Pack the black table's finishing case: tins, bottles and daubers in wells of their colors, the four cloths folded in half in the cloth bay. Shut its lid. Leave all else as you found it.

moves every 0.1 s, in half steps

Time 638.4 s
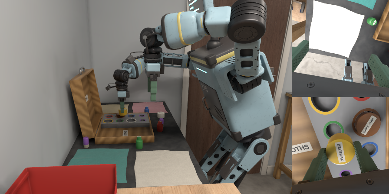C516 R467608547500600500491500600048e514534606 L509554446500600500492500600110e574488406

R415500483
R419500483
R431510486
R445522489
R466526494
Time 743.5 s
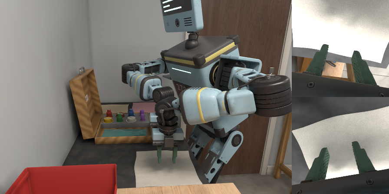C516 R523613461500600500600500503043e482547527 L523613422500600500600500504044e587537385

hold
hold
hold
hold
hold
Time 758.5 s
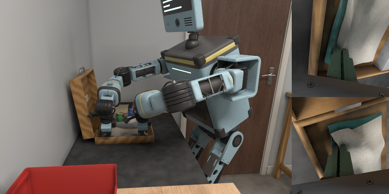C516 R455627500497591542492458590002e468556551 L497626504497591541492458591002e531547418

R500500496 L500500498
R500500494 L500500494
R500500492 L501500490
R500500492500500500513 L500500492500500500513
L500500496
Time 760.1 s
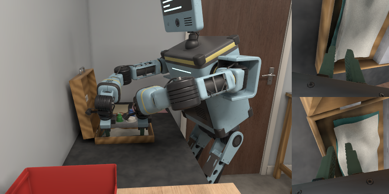C516 R455619495497591542492458590019e470552546 L497619499496591541492458591019e534543413

R505454478 L503454476
R507448476500500500505e505462480 L506450472500502500505e521466477
R512452475492504502500e498462494 L510454469492504500500
R517458477484510501505 L516460465486508501505
R521464481480514501500 L520466463480512501500
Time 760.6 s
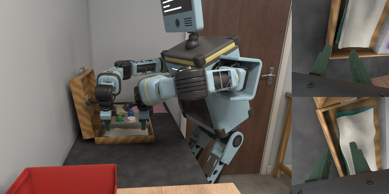C516 R457608489497592538494462592035e469544545 L499607492497592538494462592034e539534408

R525468481476514501505 L520470461476516501505
R527468480474514500500 L523470457474516500500
R527468482476514501503 L525470457476514501503
R525474483480514501500 L522474463480512499500
R519480487484510499500 L518480471482512499500
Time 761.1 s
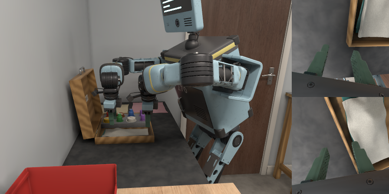C516 R464599484500598517507483598043e466541553 L505599481500598518507482598042e542523407

R515484491488508499500 L511486479486508499500e504474504
R508488492490506499500 L507490484490506499500e502478506
R504494496 L504494492
hold
hold
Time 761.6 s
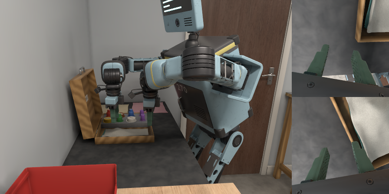C516 R467596482501600509513491599043e465540555 L508596477501600509513491599042e543519408

R500500500
hold
B500499494
B501498483
B502497471
B503496460
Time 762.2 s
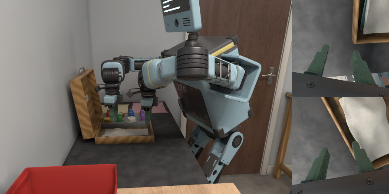C516 R464596488502600509517491598043e466540561 L505596481502600509518491598042e537519410

B504495450
B504494442
B504494434
B504493428
B505492425
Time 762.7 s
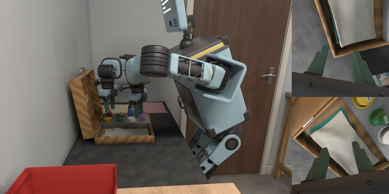C516 R454596518504600508539491592043e472540589 L492596502504600508540491591042e507519426

B505492423
B505492423
B505492424
B505493428
B504493434
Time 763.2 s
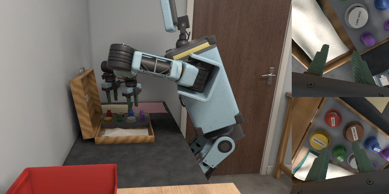C516 R452596555506600507561491578043e489540621 L484596530506600507562491578042e477519455

B503494441
B503495450
B503496459
B502497470
B501498482
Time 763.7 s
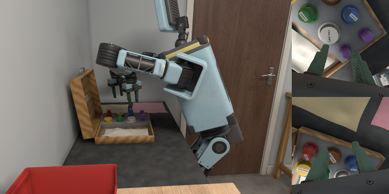C516 R457596583507600505576491564043e505540638 L483596552507600505576491564042e462519477

hold
hold
hold
hold
hold
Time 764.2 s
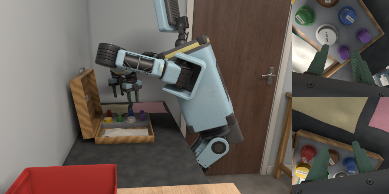C516 R457596584507600505577491564043e506540639 L483596553507600505577491563042e462519478

R500500500
hold
hold
R498500502 L498500502
R493500510500504502500 L491500510500504500500
R489502519498508502500 L485502517500508502500
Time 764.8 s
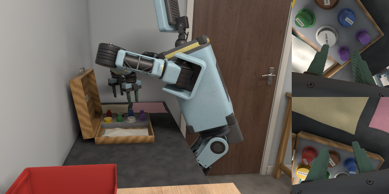C516 R456596586506600505578492562043e506540640 L482596554507600505578491561042e462519479

R482504529498512502500 L476504527498510502500
R476504537498514504500 L468504534498512504500
R471504542498516506500 L461504542500516504500
R469504546498518506500 L457504546500518504500
R467506548498520504500 L457504546498518504500
